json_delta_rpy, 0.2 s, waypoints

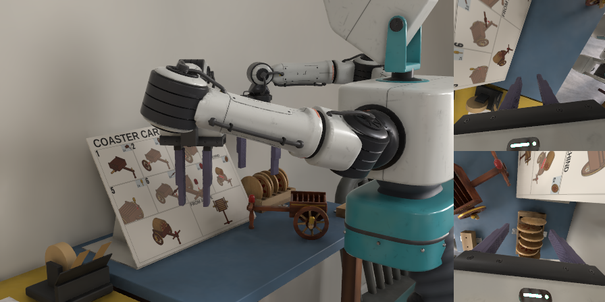R 533 -159 119, 1 1 -100, 100 -4 1, 104. L 400 250 148, 0 0 -100, -86 -51 0, 40. Camera -361 1077 492, 62 -76 -21, -78 -63 -1

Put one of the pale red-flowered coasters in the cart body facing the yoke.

{"right": {"position": {"x": 3.6, "y": -5.2, "z": -8.0}, "rotation": {"roll": -0.5, "pitch": 0.2, "yaw": 3.0}}, "left": {"position": {"x": -0.1, "y": 0.2, "z": 0.0}}}
